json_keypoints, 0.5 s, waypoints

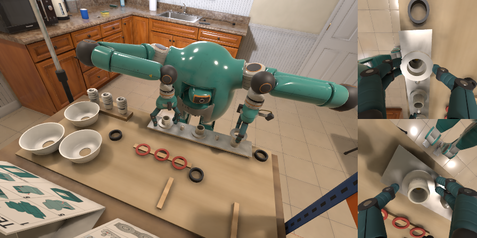R 316 -104 931, 0 0 -100, -60 80 0, 76, tips 0 -47 146, 12 46 147, -12 46 147. L 329 217 983, -1 1 -100, 99 -12 -1, 60, tips 0 38 145, 12 -38 146, -12 -39 147. Base. Camera 878 64 1462, -74 -14 -65, -26 96 9
{"right": {"points": [316.0, -103.6, 1051.3, 344.5, -141.9, 931.2, 287.2, -65.2, 931.3], "thumb": [0.0, -47.1, 145.5], "index": [11.5, 45.9, 146.7], "middle": [-11.5, 45.7, 146.7]}, "left": {"points": [330.0, 216.3, 1102.7, 368.4, 212.4, 982.3, 289.4, 222.2, 983.1], "thumb": [0.0, 38.1, 145.4], "index": [11.5, -38.4, 146.5], "middle": [-11.5, -39.0, 146.7]}, "base": [0.0, 0.0, 0.000]}

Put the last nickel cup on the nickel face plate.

{"right": {"points": [316.1, -103.6, 1051.2, 344.7, -142.0, 931.2, 287.1, -64.9, 931.3], "thumb": [0.0, -47.3, 145.5], "index": [11.5, 46.4, 146.7]}, "left": {"points": [329.0, 216.2, 1066.9, 359.9, 213.3, 946.6, 295.7, 221.3, 947.3], "thumb": [0.0, 26.1, 143.8], "index": [11.5, -29.9, 145.9], "middle": [-11.5, -28.9, 145.7]}, "base": [-0.1, 0.0, 0.000]}
